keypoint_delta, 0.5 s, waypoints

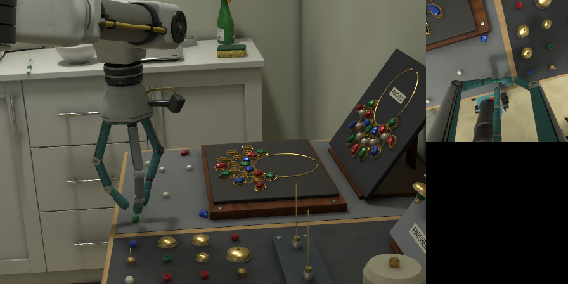R -147 456 1054, 0 100 0, -67 0 -75, 20, tips 0 -16 199, 14 8 200, -14 8 199. Base. Camera 489, -1 32 95, 100 4 0

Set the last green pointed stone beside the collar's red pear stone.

R501525500496499496502499503t500500500i500500500m500500500 B500500500
